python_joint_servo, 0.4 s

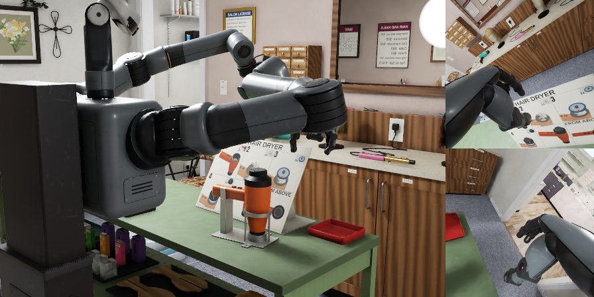R joints 78 85 -60 132 75 -112 119, 494 -278 1145, 0 0 -100, 48 -87 0, 71, tips 17 3 124, 28 91 125, 6 90 125, -13 41 67. L joints 107 39 -78 49 -100 79 -135, 711 63 1219, 0 0 -100, -98 -21 0, 21, tips 17 -20 124, 26 -72 125, 6 -44 75, -13 -40 67. Torso joints 658. Base. Camera -611 -954 1373, 73 66 -18, 67 -75 0
right.servo_j([1.360, 1.485, -1.046, 2.296, 1.318, -1.957, 2.082])
right.gripper.move(0.071)
right.move_thumb(0.017, 0.003, 0.124)
right.move_index(0.028, 0.091, 0.125)
right.move_middle(0.006, 0.090, 0.125)
right.move_ring(-0.013, 0.041, 0.067)
left.servo_j([1.867, 0.684, -1.370, 0.857, -1.742, 1.375, -2.350])
left.gripper.move(0.021)
left.move_thumb(0.017, -0.020, 0.124)
left.move_index(0.026, -0.072, 0.125)
left.move_middle(0.006, -0.044, 0.075)
left.move_ring(-0.013, -0.040, 0.067)
torso.move(0.658)
base.move(0.000, 0.000, 0.000)

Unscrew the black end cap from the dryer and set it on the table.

right.servo_j([1.435, 1.437, -1.124, 2.275, 1.338, -1.971, 2.146])
right.move_index(0.027, 0.091, 0.125)
right.move_middle(0.006, 0.091, 0.125)
left.servo_j([1.865, 0.685, -1.370, 0.857, -1.742, 1.374, -2.351])
left.gripper.move(0.022)
left.move_middle(0.006, -0.043, 0.075)
left.move_ring(-0.013, -0.040, 0.068)
